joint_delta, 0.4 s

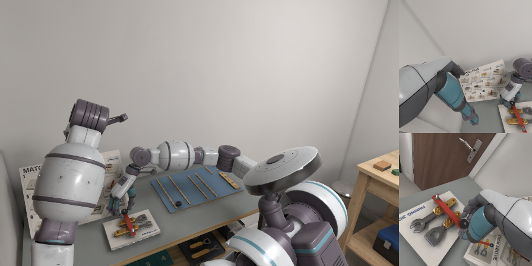R joints 126 11 -80 80 104 -66 -28, 746 237 74, 1 0 -100, -6 100 0, 36, tips 21 30 153, 33 86 155, 9 86 154. L joints 144 68 -54 106 82 -96 38, 659 398 449, 24 -8 -97, -97 -4 -24, 119, tips 22 14 152, 30 -130 154, 6 -130 154. Torso joints 272. Base. Camera -164 690 884, 64 -65 -40, -70 -71 3

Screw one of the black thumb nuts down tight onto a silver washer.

R500500500499500499503494t500504500i500496500m500496500 B500500500
